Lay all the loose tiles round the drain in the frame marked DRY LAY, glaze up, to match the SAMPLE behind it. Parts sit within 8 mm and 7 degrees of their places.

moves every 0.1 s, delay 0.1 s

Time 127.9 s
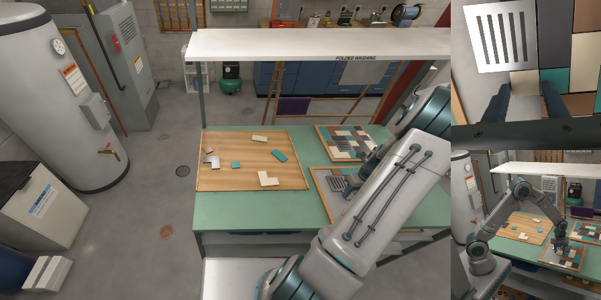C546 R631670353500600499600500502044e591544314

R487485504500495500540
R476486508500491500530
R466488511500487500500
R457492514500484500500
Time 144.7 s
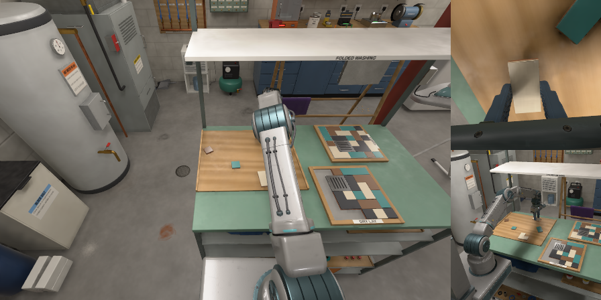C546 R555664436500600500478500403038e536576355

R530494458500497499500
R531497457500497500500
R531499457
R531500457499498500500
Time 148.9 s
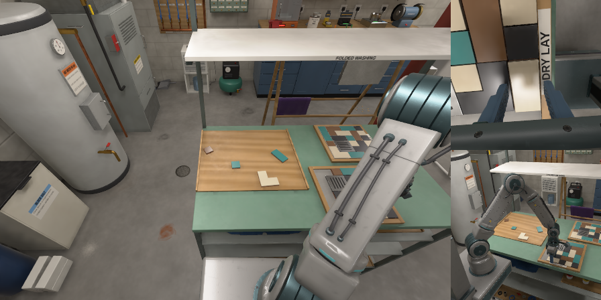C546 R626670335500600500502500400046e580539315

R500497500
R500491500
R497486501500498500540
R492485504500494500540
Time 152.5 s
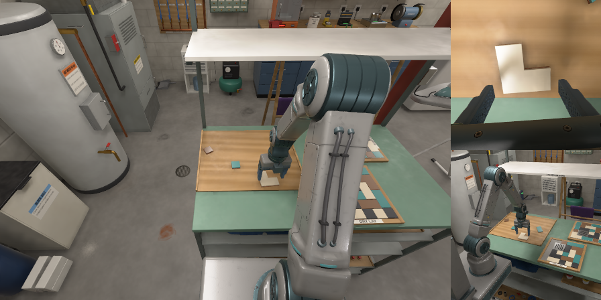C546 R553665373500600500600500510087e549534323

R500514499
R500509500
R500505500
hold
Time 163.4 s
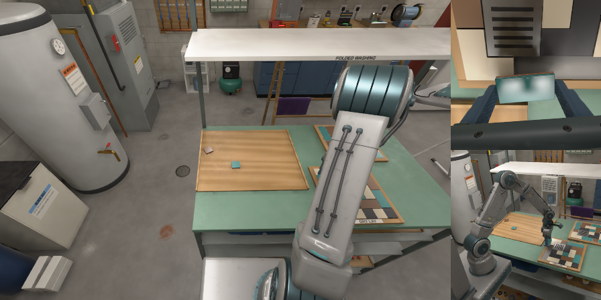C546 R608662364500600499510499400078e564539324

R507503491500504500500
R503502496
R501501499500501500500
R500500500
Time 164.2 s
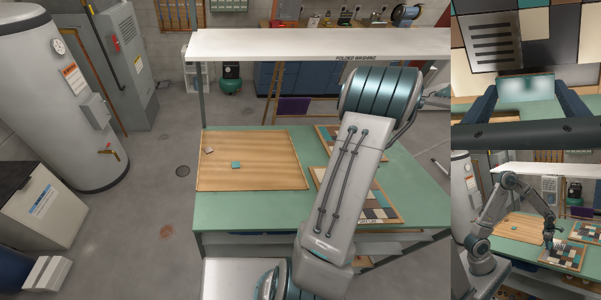C546 R611664359500600500502500400078e566539324

R500511500
R500509500
R500508500
R500506500
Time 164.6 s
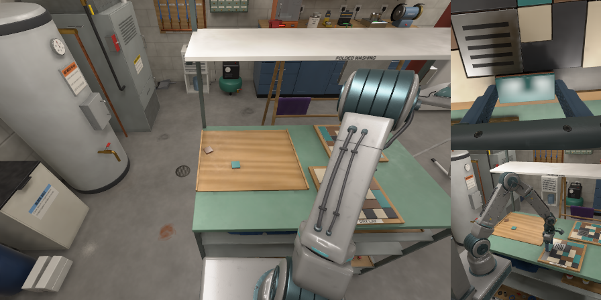C546 R611669359500600500502500400078e568541325

R500503501
R500501501
hold
R500500501
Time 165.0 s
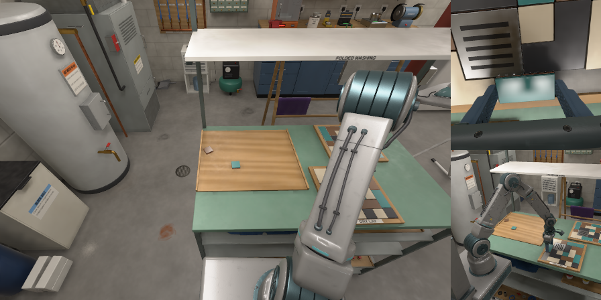C546 R611670360500600500502500400078e569542326

hold
hold
R500500500500500500510
R500500500500500500506
hold
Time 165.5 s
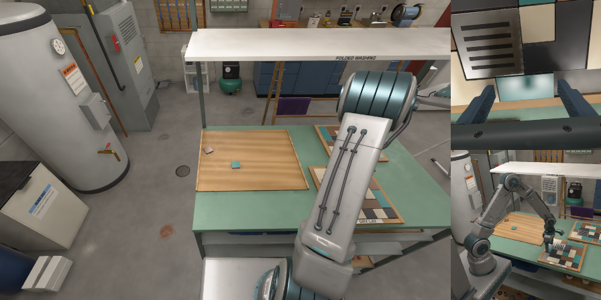C546 R611670360500600500502500400088e568542327

hold
R500499500
R500494500
R498488500500500500464
R491485504500499500500
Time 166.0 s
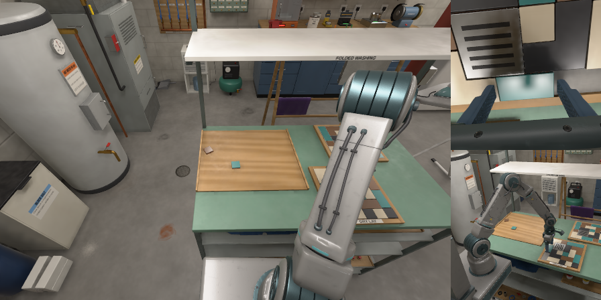C546 R611669360500600500502500400084e568542326

R482485508500498500500
R471487513500496500500
R462490518500495500500
R454494521500494500500
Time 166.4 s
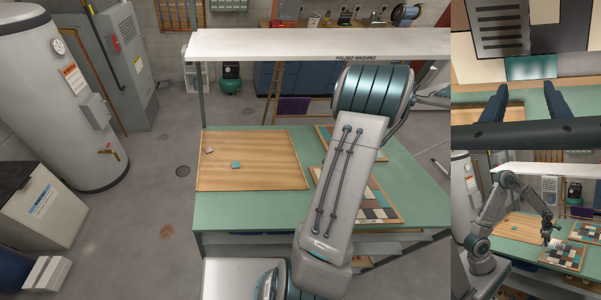C546 R604663363500600500505500400048e562538324

R450496524500495500500
R448498524500495500500
R447499525500494500500
R447500524500494500500
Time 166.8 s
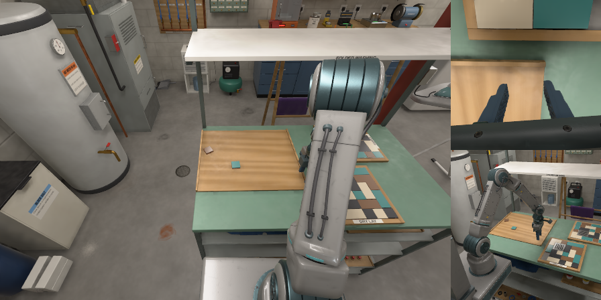C546 R584661373500600500513500401048e550537325

R448500524500495500500
R448500524500495500500
R447500525500494500500
R447500525500494500500
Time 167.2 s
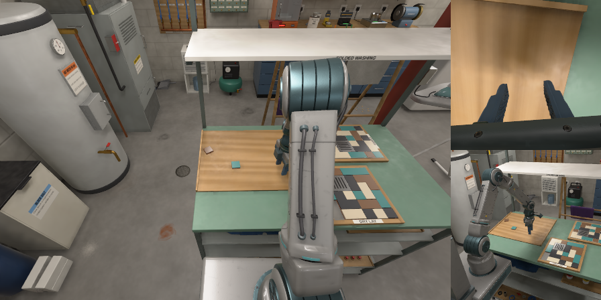C546 R562661383501600500521500402048e539538328

R448500524500495500500
R449500524500495501500
R448500524500494501500
R448500525500494500500
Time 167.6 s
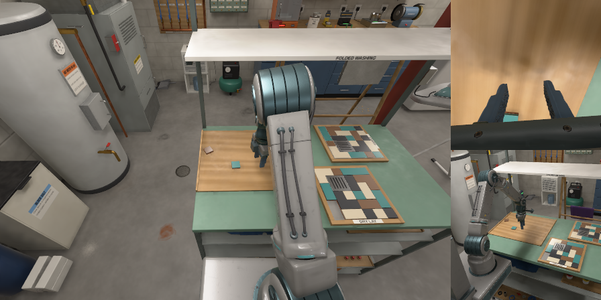C546 R540661394501600499529499404048e528542331

R447500525501495500500
R448500525501495500500
R448500524500494500500
R448500524500494500500
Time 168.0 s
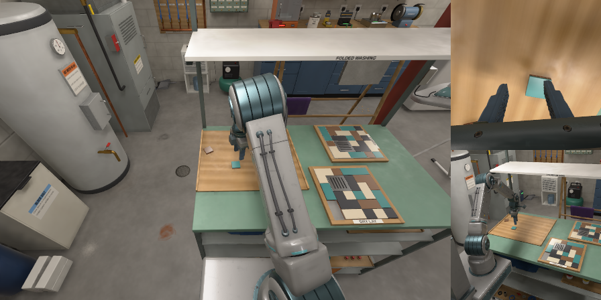C546 R518661405501600500536500407048e518549335

R449501524500495501500
R453502522500495501500
R458503520501494500500
R465504516501495500500
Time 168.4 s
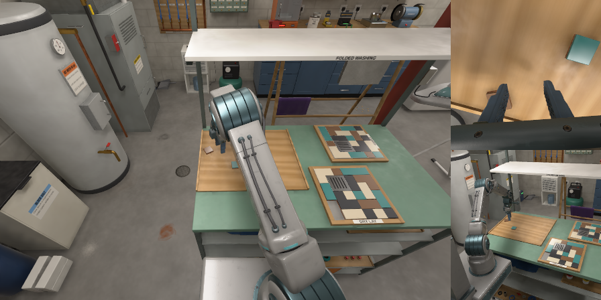C546 R497661415501600499543499410048e509560339

R474504512501496501500
R483504509500497501500
R490503505500498500500
R495502502
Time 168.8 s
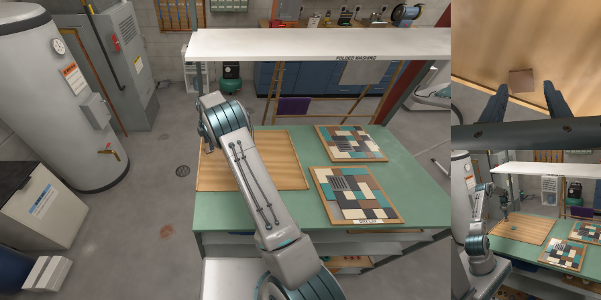C546 R485663420500600500549500413048e504568343

hold
hold
hold
hold
R501508500
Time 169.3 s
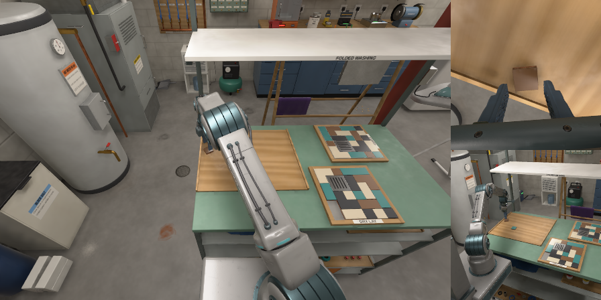C546 R484663421501600500550500413048e504569343

R501516500
R500518500
R500513500500499500500
R500509500
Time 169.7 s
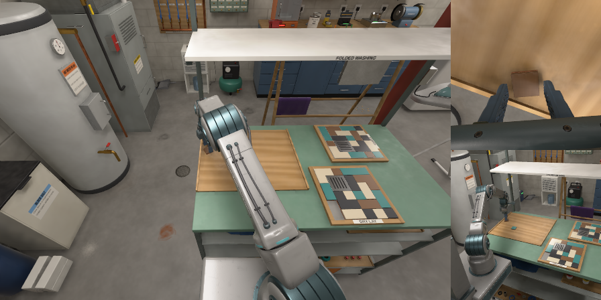C546 R484669421501600500550499413048e503572344

R500506500
R500502500
hold
R500499500500500500460
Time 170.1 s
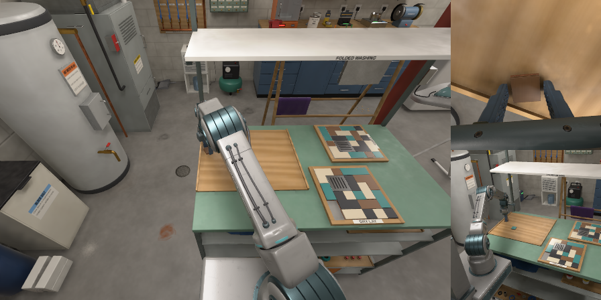C546 R484671421501600500551499414048e503573345

R500500500500500500460
R500500500500500500490
R500500500500500500490
R500499500500500500490
R500493500
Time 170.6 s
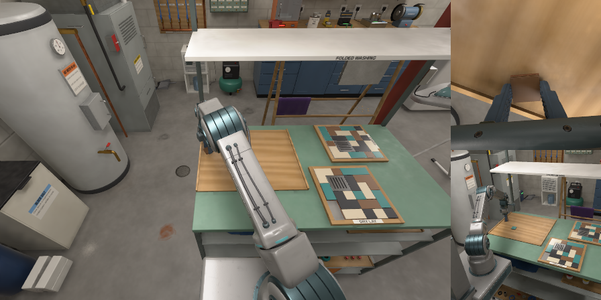C546 R484671421501600500551499414038e503573345

R502487499
R508483495500501500500
R517484490500503500500
R527485485500504500500
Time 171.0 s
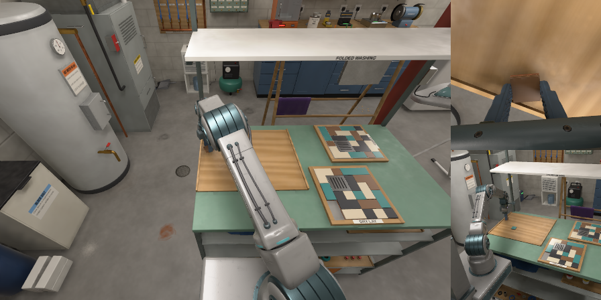C546 R485667420501600500550499413038e504570343

R536488480500504500500
R542491476500505500500e514469485
R547495473499505500500
R548498471499505500500
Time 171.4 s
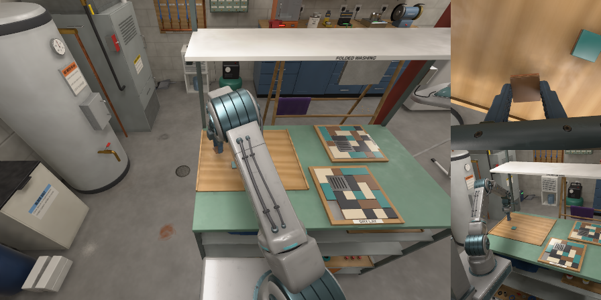C546 R499662412500600500544500410038e509557338

R549499471500505500500
R549499472500505500500
R548499472499505500500
R548500472499506499500
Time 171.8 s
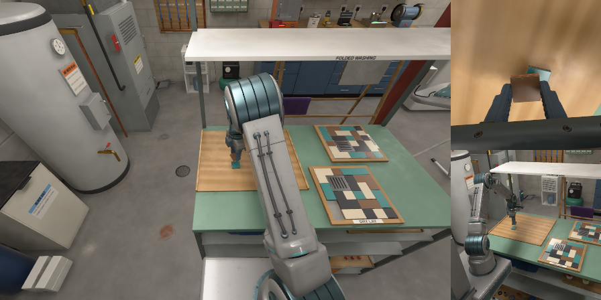C546 R519661400500600500538500407038e518546332

R548500471500505499500
R548499471500505500500
R549499472500505500500
R549500473500505500500
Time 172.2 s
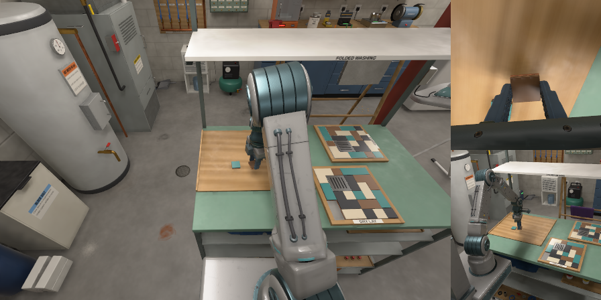C546 R540661388500600500531500405038e528540328

R548500472499505500500
R548500472499506500500
R548500472500506500500
R548500472500505500500
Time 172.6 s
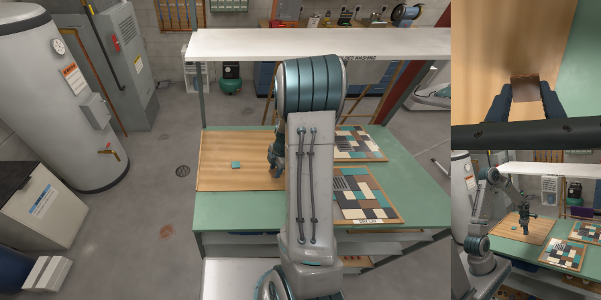C546 R560661376500600500523500403038e538535324

R549499471500505499500
R549499472500505499500
R548500472500505500500
R548500472499505500500
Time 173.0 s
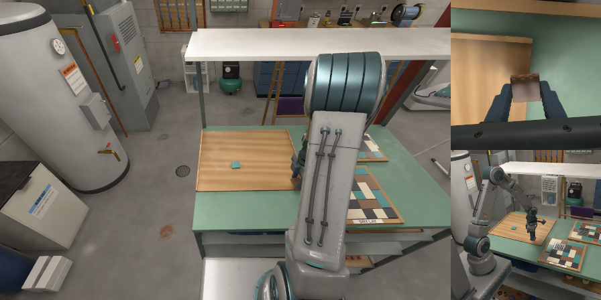C546 R580661364500600500516500401038e549533320

R548500472499505500500
R544501474500505500500
R540503477500505500500
R532504481500505499500
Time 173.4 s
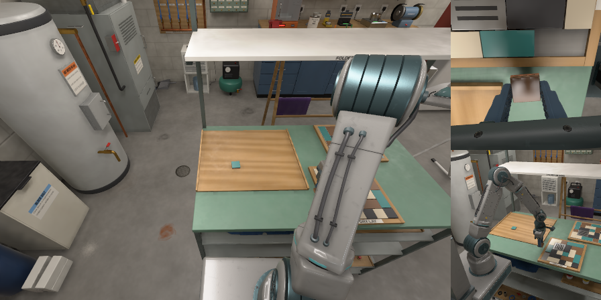C546 R600661352499600500509500400038e560533317

R524504486500504499500
R516504491500503500500
R510504494
hold
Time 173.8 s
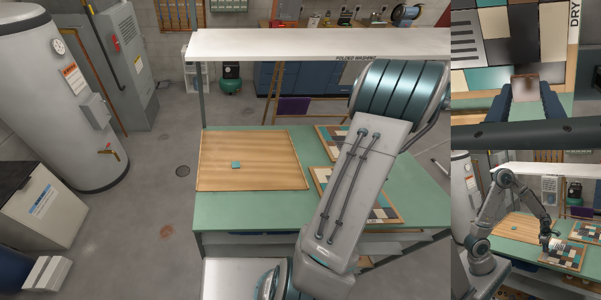C546 R610663346500600500503500400038e566534317

hold
hold
hold
R501506500
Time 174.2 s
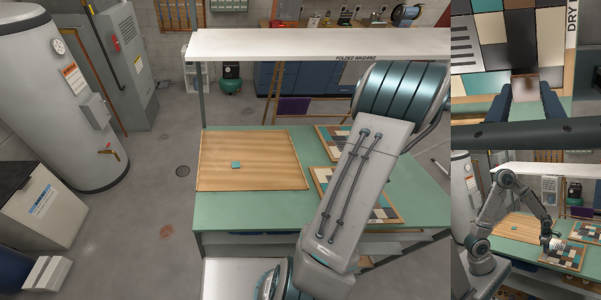C546 R611664345500600500502500400038e567534317

R501511500
R500512500
R500509500
R500507500
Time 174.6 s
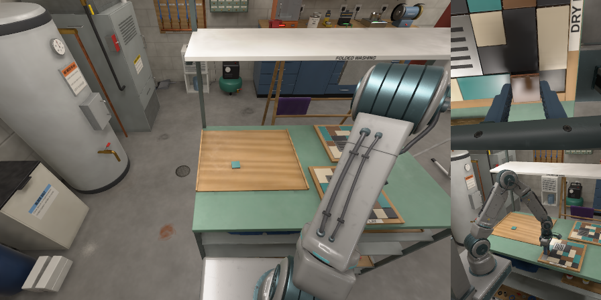C546 R611667345500600500502500400038e569536319

R500506500
R500504501
hold
hold
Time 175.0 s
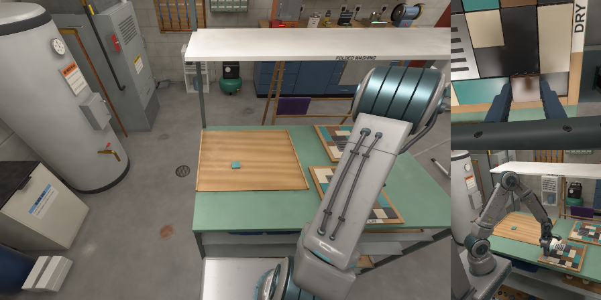C546 R612670345500600500502500400038e570538320

hold
R500500500500501500510
R500500500500501500506
hold
hold
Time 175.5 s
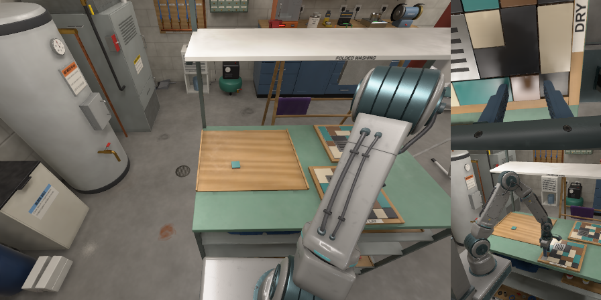C546 R612670345500600500501500400044e570538320

R500496500
R500491500
R496487502500499500504
R488485506
